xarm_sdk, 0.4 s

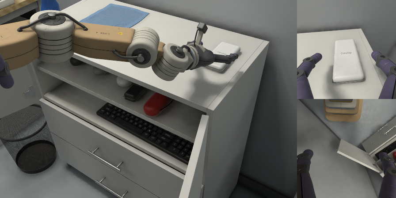R 279 55 1127, 0 0 -100, 0 100 0, 126, tips 0 -74 146, 0 74 147. L 703 545 855, 71 62 -33, 66 -75 0, 98, tips 0 57 146, 0 -57 146. Camera 410 -197 1340, 9 76 -65, 99 -16 -5
right.set_servo_cartesian([278.7, 55.0, 1126.9, -179.9, 0.1, 180.0])
right.set_gripper_position(850)
right.move_thumb(0.0, -74.4, 146.1)
right.move_index(0.0, 73.6, 146.7)
left.set_servo_cartesian([702.8, 545.1, 855.2, -179.3, -70.5, 40.4])
left.set_gripper_position(660)
left.move_thumb(0.0, 57.5, 145.7)
left.move_index(0.0, -57.0, 146.3)

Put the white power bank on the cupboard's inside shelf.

right.set_servo_cartesian([278.9, 54.9, 1126.8, -179.9, 0.1, 180.0])
left.set_servo_cartesian([705.5, 546.2, 843.8, -180.0, -70.6, 41.3])
left.set_gripper_position(569)
left.move_thumb(0.0, 49.0, 146.2)
left.move_index(0.0, -47.5, 146.8)
